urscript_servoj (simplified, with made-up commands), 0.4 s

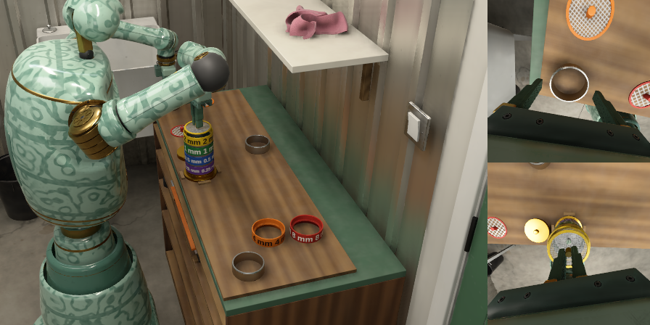R joints 128 11 -106 111 137 -86 102, 385 3 196, 1 0 -100, 27 -96 1, 11. L joints 118 92 -120 113 113 -95 52, 376 476 68, -1 1 -100, 2 -100 -1, 97. Torso joints 267. Base. Camera 76 -1545 1076, 23 80 -55, 96 -28 0
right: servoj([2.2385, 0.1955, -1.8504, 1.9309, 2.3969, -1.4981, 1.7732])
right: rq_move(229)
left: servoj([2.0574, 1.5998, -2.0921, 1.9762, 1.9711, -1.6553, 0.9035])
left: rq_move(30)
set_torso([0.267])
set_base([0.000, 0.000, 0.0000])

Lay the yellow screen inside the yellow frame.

right: servoj([2.1933, 0.1877, -1.8795, 1.9472, 2.3193, -1.4567, 1.7861])
right: rq_move(255)
left: servoj([1.9923, 1.5743, -2.1316, 1.9543, 1.8864, -1.5217, 0.8616])
set_base([0.000, 0.000, -0.0002])
